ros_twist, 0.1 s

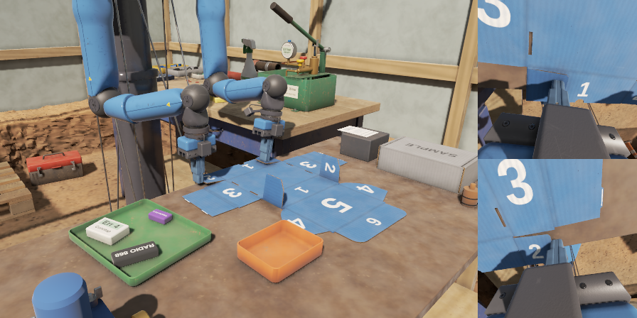R 370 -141 22, 0 -1 -100, -15 -99 1, 0. L 409 112 22, -2 -16 -99, -14 -98 16, 0. Base. Camera 1081 -766 440, -62 70 -36, 75 66 0

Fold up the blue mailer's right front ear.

right_twist: {linear: {x: 0.003, y: 0.040, z: 0.086}, angular: {x: 0.00, y: 0.00, z: 0.00}}
right_gripper: {position: 0.000}
left_twist: {linear: {x: 0.000, y: 0.000, z: 0.000}, angular: {x: 0.00, y: 0.00, z: 0.00}}
left_gripper: {position: 0.000}
cmd_vel: {linear: {x: 0.000, y: 0.000}, angular: {z: 0.00}}
